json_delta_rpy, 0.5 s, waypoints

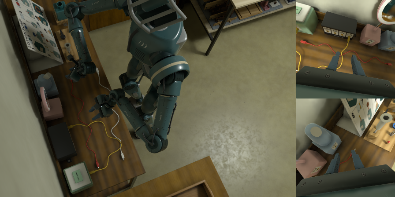R 448 -105 144, 41 -43 -81, -72 -69 0, 36. L 410 165 152, 63 -2 -78, 0 -100 2, 36. Base. Camera 517 733 1811, -23 -31 -92, -92 38 10

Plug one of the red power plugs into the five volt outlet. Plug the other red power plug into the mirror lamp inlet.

{"right": {"position": {"x": 3.8, "y": 13.4, "z": -47.0}, "rotation": {"roll": 0.1, "pitch": 0.7, "yaw": -33.8}}, "left": {"position": {"x": 25.2, "y": 86.2, "z": -22.7}, "rotation": {"roll": -0.7, "pitch": 1.9, "yaw": 33.8}}, "base": {"forward": -0.1, "left": 0.0, "turn_left": 0.0}}
